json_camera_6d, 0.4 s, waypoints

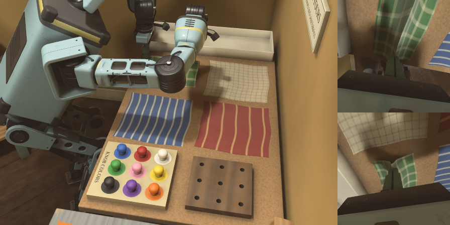R 100 -212 1493, 1 74 68, -18 67 -72, 2. L -93 -239 1525, 1 74 67, -19 66 -73, 2. Base. Camera 1730, -1 -74 -67
{"right": {"position": [0.100, -0.212, 1.493], "rotation": [0.984, 0.114, -0.135, -0.177, 0.667, -0.724], "gripper": 0.002}, "left": {"position": [-0.093, -0.239, 1.525], "rotation": [0.982, 0.116, -0.147, -0.187, 0.662, -0.725], "gripper": 0.002}, "base": [0.000, 0.000, 0.000]}

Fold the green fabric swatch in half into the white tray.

{"right": {"position": [0.100, -0.242, 1.468], "rotation": [0.986, 0.110, -0.128, -0.168, 0.675, -0.719], "gripper": 0.005}, "left": {"position": [-0.093, -0.269, 1.500], "rotation": [0.982, 0.119, -0.150, -0.191, 0.659, -0.727], "gripper": 0.000}, "base": [0.000, 0.000, 0.000]}
